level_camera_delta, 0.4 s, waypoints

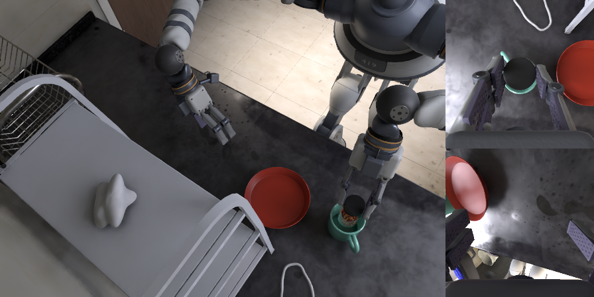R -138 829 495, 33 88 -35, -59 48 64, 120. L 172 768 265, -23 86 -45, -89 0 46, 41. Camera 1709, -13 87 47, 99 14 0

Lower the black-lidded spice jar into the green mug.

R500500500 L501555501501500500489
